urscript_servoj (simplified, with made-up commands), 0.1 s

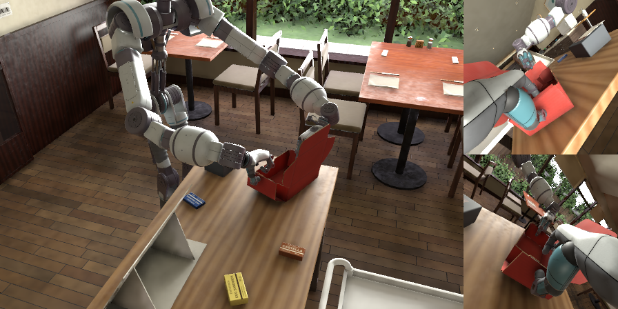R joints 58 26 -33 59 93 -78 -85, 807 -160 114, 14 30 -95, -2 95 30, 26, tips 24 26 133, 25 91 135, 9 55 93. L joints 64 28 -57 51 121 -64 -98, 805 116 54, 15 -42 -90, 2 91 -42, 1, tips 24 -47 150, 28 -80 154, 9 -56 78. Torso joints 549. Base. Camera 1674 -1233 1111, -59 60 -54, 72 69 -1
right: servoj([1.0210, 0.4469, -0.5721, 1.0267, 1.6213, -1.3590, -1.4888])
right: rq_move(198)
right: set_thumb([0.024, 0.026, 0.133])
right: set_index([0.025, 0.091, 0.135])
right: set_middle([0.009, 0.055, 0.093])
left: servoj([1.1101, 0.4868, -0.9972, 0.8876, 2.1201, -1.1203, -1.7178])
left: rq_move(253)
left: set_thumb([0.024, -0.047, 0.150])
left: set_index([0.028, -0.080, 0.154])
left: set_middle([0.009, -0.056, 0.078])
set_torso([0.549])
set_base([0.000, 0.000, 0.0000])

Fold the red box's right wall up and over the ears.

right: servoj([1.0330, 0.4210, -0.6036, 1.0612, 1.6113, -1.3263, -1.4316])
right: rq_move(199)
right: set_thumb([0.024, 0.025, 0.133])
right: set_middle([0.009, 0.055, 0.094])
left: servoj([1.1088, 0.4690, -1.0022, 0.8558, 2.1144, -1.1255, -1.7407])
left: rq_move(255)
left: set_thumb([0.025, -0.072, 0.139])
left: set_index([0.030, -0.047, 0.141])
